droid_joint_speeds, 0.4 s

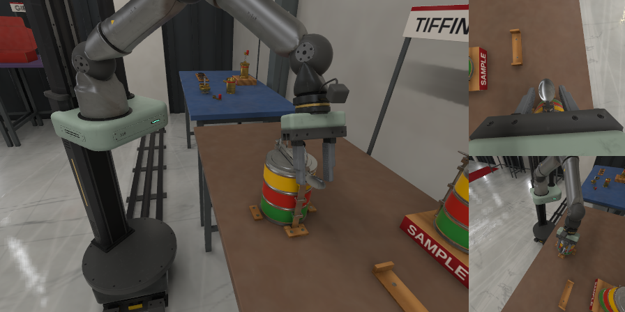R joints -18 52 -29 71 7 43 44, 745 -47 169, 29 -29 -91, -72 -70 0, 48. Torso joints 530. Base. Camera 804 -472 428, -43 76 -48, 86 51 4

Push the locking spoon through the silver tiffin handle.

[0.06, -0.14, -0.01, -0.10, -0.03, 0.21, -0.09, 0.27, 0.000, 0.000, 0.000, 0.000]
